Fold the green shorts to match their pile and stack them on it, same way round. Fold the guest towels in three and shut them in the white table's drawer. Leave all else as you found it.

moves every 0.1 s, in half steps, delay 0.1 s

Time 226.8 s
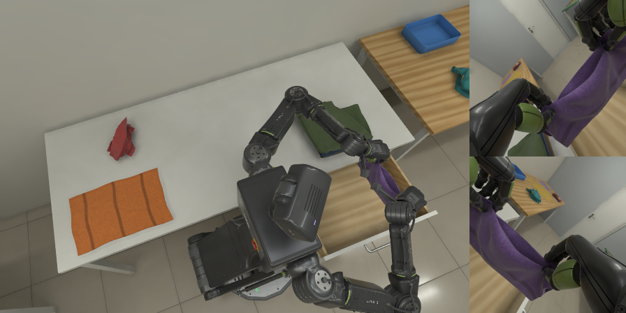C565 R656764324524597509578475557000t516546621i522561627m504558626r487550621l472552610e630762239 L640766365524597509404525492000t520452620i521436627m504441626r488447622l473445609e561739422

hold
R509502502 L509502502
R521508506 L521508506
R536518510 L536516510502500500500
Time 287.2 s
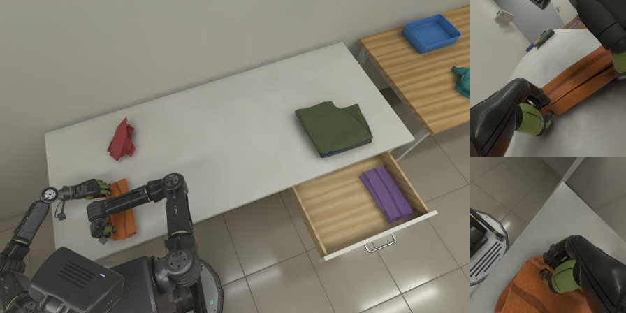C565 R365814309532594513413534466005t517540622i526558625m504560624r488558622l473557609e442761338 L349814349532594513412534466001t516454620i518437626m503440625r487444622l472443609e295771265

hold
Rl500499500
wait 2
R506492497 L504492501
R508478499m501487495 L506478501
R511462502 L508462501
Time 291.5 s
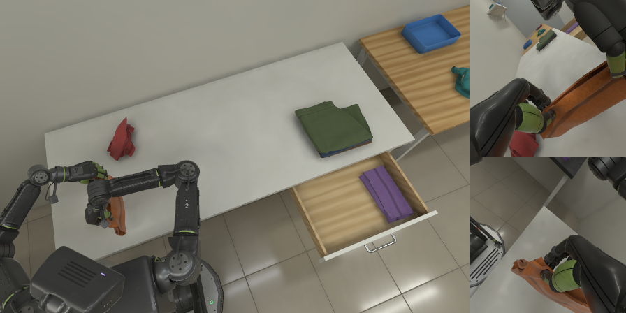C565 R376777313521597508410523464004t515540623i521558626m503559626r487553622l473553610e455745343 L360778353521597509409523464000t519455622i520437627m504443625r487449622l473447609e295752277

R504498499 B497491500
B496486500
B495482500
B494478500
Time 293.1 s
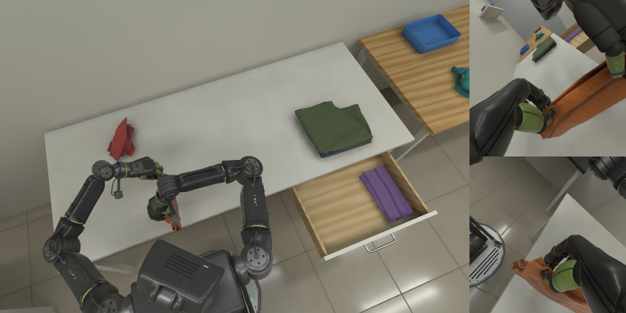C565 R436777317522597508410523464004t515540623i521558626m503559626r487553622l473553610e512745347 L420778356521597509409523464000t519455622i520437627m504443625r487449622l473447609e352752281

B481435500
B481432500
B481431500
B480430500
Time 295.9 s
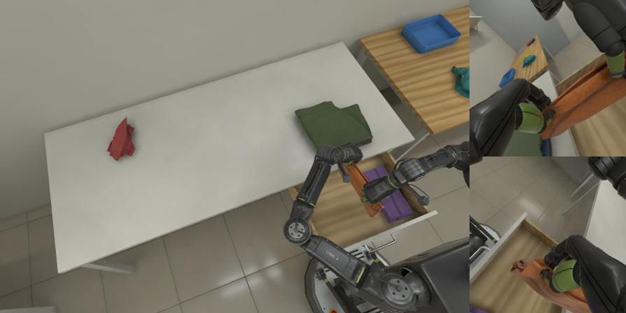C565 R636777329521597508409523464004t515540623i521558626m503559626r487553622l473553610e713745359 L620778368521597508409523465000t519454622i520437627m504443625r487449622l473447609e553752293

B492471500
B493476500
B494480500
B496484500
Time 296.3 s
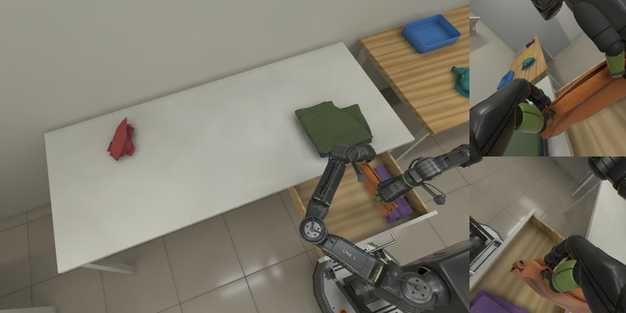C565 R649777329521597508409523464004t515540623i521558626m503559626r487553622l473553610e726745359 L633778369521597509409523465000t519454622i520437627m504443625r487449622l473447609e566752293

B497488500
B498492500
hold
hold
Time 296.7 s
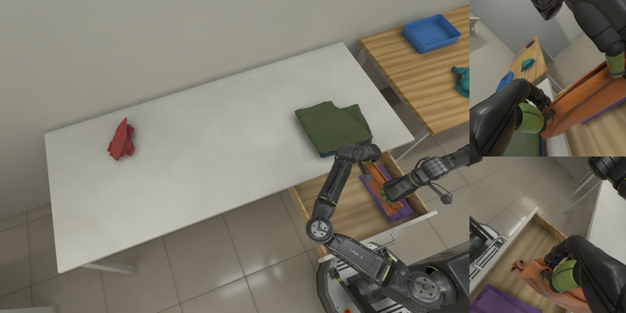C565 R653777330521597508409523464004t515540623i521558626m503559626r487553622l473553610e732745360 L637778369521597509409523465000t519454622i520437627m504443625r487449622l473447609e572752294

hold
hold
hold
hold
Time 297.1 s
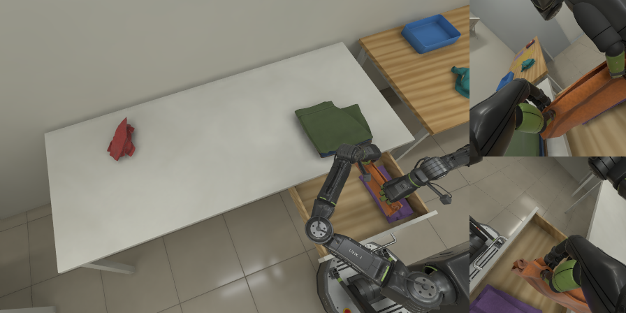C565 R653777330522597508410523464004t515540623i521558626m503559626r487553622l473553610e732745360 L637778369521597509409523465000t519454622i520437627m504443625r487449622l473447609e572752294

hold
hold
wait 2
R506506497 L506506497
R511516496 L511514496
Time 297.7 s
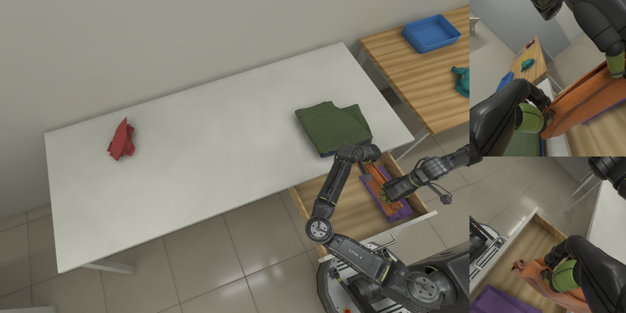C565 R653777330521597508410523464004t515540623i521558626m503559626r487553622l473553610e732745360 L637778369521597509409523465000t519454622i520437627m504443625r487449622l473447609e572752294

R519526494 L517524493
R523534492 L521532492
R525540491 L523540492500498500500
R525544493 L523544494
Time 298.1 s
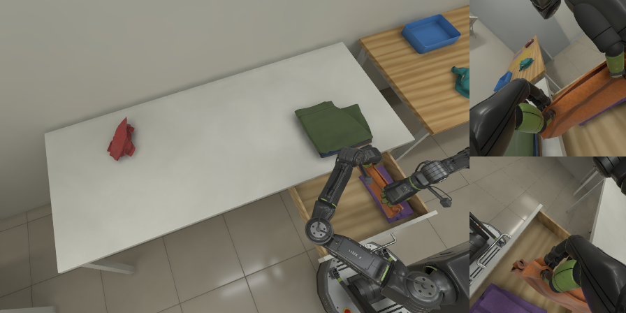C565 R657783329521597509410523464004t515540623i521558626m503559626r487553622l473553610e736749359 L640784368521597509409523464000t519454622i520437627m504443625r487449622l473447609e572755293

R526546497500498500500 L524544496
R526546497 L524544498
R524548500 L522546500
R522548500500500502500 L521548502500498502500
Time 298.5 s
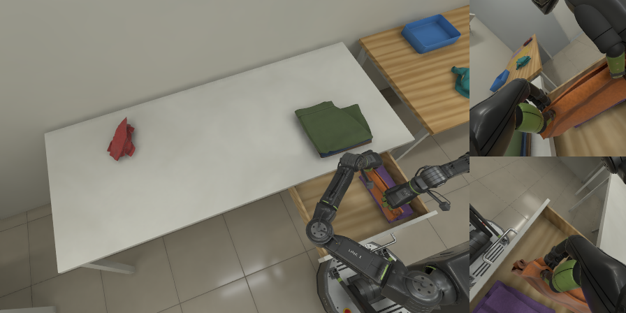C565 R662794328521597509410523463004t515540623i521558626m503559626r487553622l473553610e742755358 L645794368521597509410523464000t519454622i520437627m504443625r487449622l473447609e574760293

R523548502 L521548502e514516508
R523546504 L523546504
R523546504 L521546504
R521548504 L521548504
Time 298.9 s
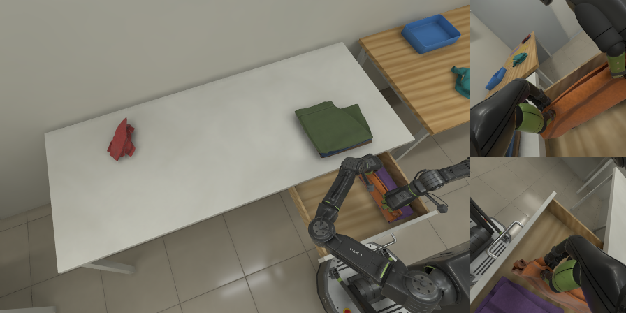C565 R666804329521597509410522463004t515540623i521558626m503559626r487553622l473553610e749761355 L650805369520598509410522463000t519454622i520437627m504443625r487449622l473447609e577764294

R517550503 L515548505
R513550502 L513550504
R509550502 L509550502
R504550499 L504550499
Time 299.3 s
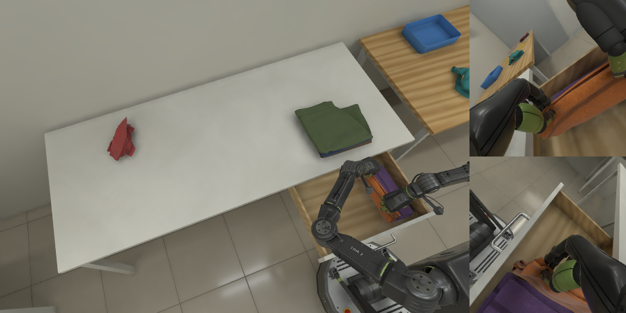C565 R670816330521597508410522463004t515540623i521558626m503559626r487553622l473553610e754766352 L653816370520598508410522463000t519454622i521437627m504443625r487449622l473447609e581770295

R497550494 L495548495
R486546490 L484544493
R473538487 L473538489e495512485
R464534482500502502500 L465534484e488506482
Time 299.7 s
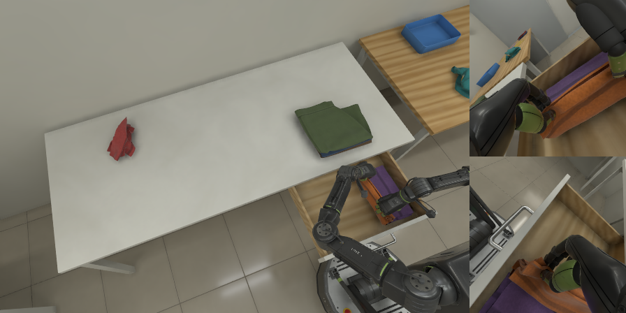C565 R668826330521597508410522463004t515540623i521558626m503559626r487553622l473553610e754771350 L651826369520598509410522463000t519454622i521437627m504443625r487449622l473447609e584775294

R460530481 L460532481498500502500e488508480
R462530481498500502500 L460530481e490510481
R466530484499500504500 L465530484499500504500
R473530487 L471530487
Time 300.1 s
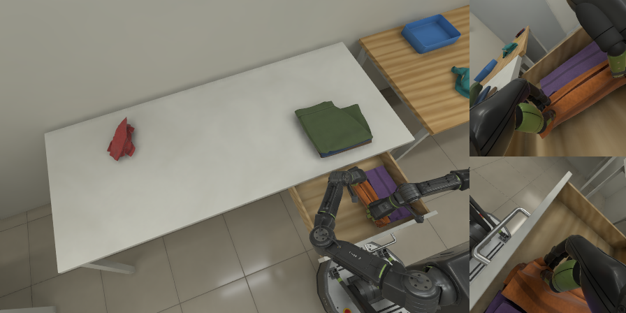C565 R660833326520598507409521463004t515540623i521558626m503559626r487553622l473553610e746776349 L643834365519598508409521463000t519454622i521437627m504443625r487449622l473447609e581777289

R480524490 L480526490
R486518492500500502500 L487518494
L495506497498500502500
L500500498
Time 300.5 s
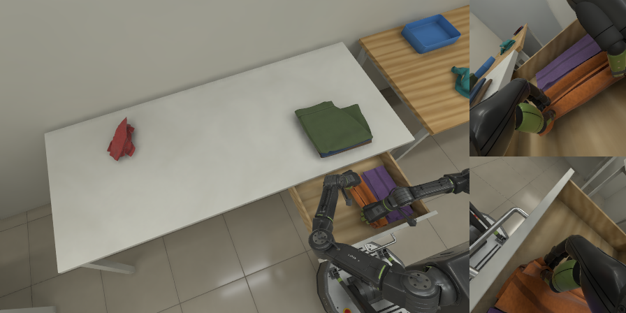C565 R655839325518598507409520463004t515540623i521558626m503559626r487553622l473553610e742780347 L638839364518598508409519463000t519455622i521437627m504443625r487449622l473447609e580779287

R502498498
hold
hold
R500500498 L500500500
R500502498 L500502498
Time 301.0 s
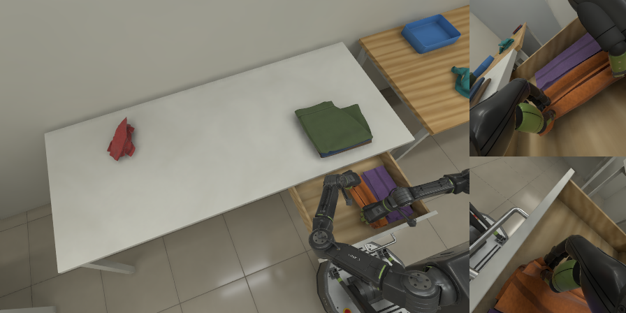C565 R655839324518598507409519463004t515540623i521558626m503559626r487553622l473553610e741780346 L638839364517598507409519463000t519455622i521437627m504443625r487449622l473447609e580779287

R498506498500500502500 L498504498
R497508496 L496506499
R497508496e494500501 L497508496
R495508497 L497510496
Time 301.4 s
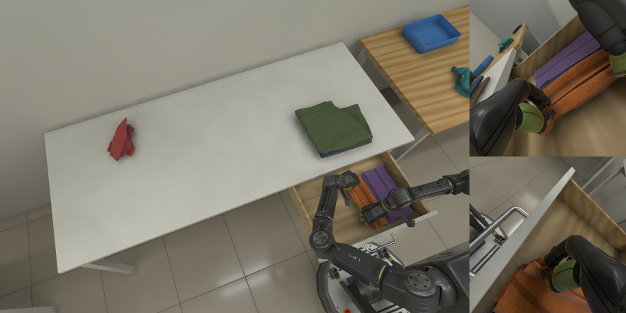C565 R654841324517598507409519463004t515540623i521558626m503559626r487553623l473553610e741781346 L638841364517598507409518463000t519455622i521437627m504443625r487449622l473447609e581779287

R495508497498500502500 L495510497
R497508496 L495508497
R497508496 L495508497500500502500
R497508494 L496508499
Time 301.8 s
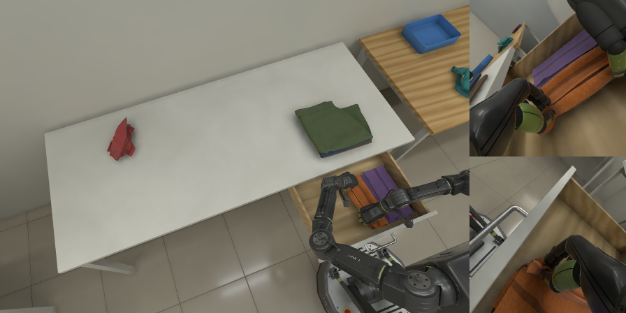C565 R653843324516598507409518463004t515540623i521558626m503559626r487553623l473553610e740782346 L637843363517598507409518463000t519455622i521437627m504443625r487449622l473447609e581780286

R497508496 L498506498
R497506496 L500504498
R500504498 L500502498
R502502498500500502500
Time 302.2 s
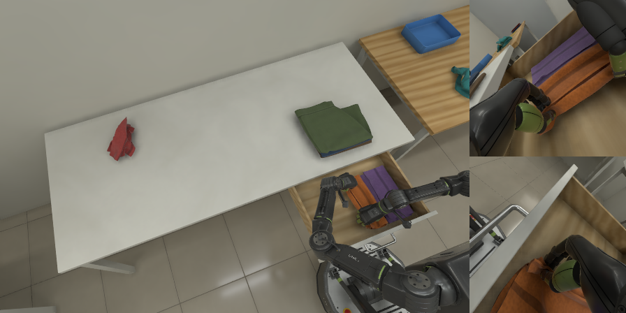C565 R652844323516598507409518463004t515540623i521559626m503559626r487553623l473553610e739783345 L636844363517598507409518463000t519455622i521437627m504443625r487449622l473447609e581781286

L500500500
hold
hold
R500498498498500500500t505534482i499477490m501487494r501499499l499501500 L500498498498498502500t501471482i499527488m500510495r500499500l499499500
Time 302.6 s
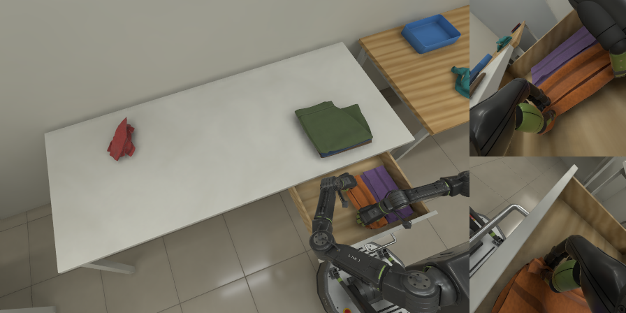C565 R652845323516599507409517463004t515540623i521559626m503559626r487553623l473553610e739783345 L636845363517598507409518463000t519455622i521437627m504443625r487449622l473447609e581781286

R499496496498500502500t502517492i500490495m501496496r500506500l498508500 L498496498499498504500t498488494i500515494m500501498r500491501l499493501
R497494496499500504500t501493500i501506499m501507499r500513499l499513500 L495496497499500504500t496512501i500498498m500490500r500482501l500488501
R497494496499500504500t500482501i501512499m501511499r501516500l500515500 L495496497499500504500t495523502i500491498m500486500r501486500l500484500
R497494496499500504500t500480502i500512500m500510500r501513499 L497494496499500504500t495525503i500491499m500488501r501491499l501489499
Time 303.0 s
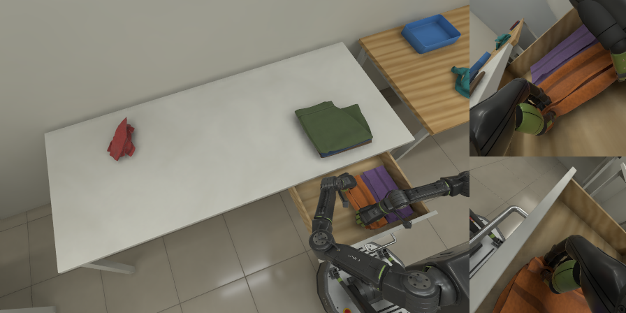C565 R652844323514599506409515462012t515537622i521563625m504564625r487563622l471563610e740783345 L635844363514599506409515462009t518461622i521436625m504437625r487436622l472438610e581780286

R497494496t500484501r501506499l501508499 L500492498499500504500i500493500m500494500r500494499l501493499
R497494496498502502500t500495501i500502500m500502500 L499494496t500504500i500498500l500495500
R497494496499502504500t500501500i500499500 L497494496499500504500
R500496498499500504500m500499500 L497496496497500505500t500498500
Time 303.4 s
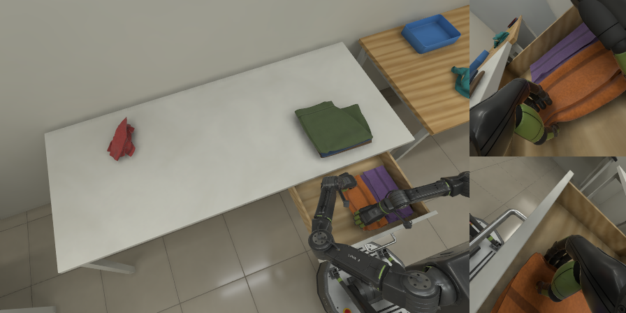C565 R651843322512599504408513463038t515520624i521573625m504572625r488572621l472573609e740783345 L634844362512599505408513462037t515480624i521428625m504428625r488428621l473427610e580779286

R500496498 L498494498
R500496498498500502500 L500496498t500499500
L500496498500500502500
hold
